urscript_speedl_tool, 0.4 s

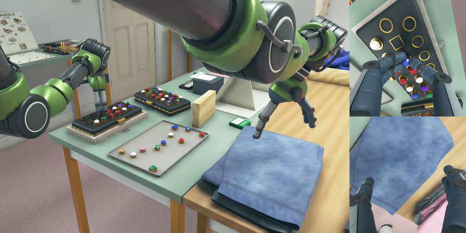R 281 343 670, 12 98 15, 97 -15 20, 126, tips 0 -75 146, 12 74 147, -12 74 147. L -277 428 987, 0 100 1, -34 -1 94, 6, tips 0 11 145, 12 -12 146, -12 -13 146. Camera 503, 0 42 91, 100 1 0

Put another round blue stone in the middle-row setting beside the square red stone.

speedl(in_tool([0.000, 0.000, 0.000, 0.00, 0.00, 0.00]), a=5) # right
rq_move(0) # right
set_thumb([0.000, 0.000, 0.000]) # right
set_index([0.000, 0.000, 0.000]) # right
set_middle([0.000, 0.000, 0.000]) # right
speedl(in_tool([0.004, -0.002, 0.022, 0.00, 0.00, 0.00]), a=5) # left
rq_move(255) # left
set_thumb([0.000, 0.000, 0.000]) # left
set_index([0.000, 0.000, 0.000]) # left
set_middle([0.000, 0.000, 0.000]) # left
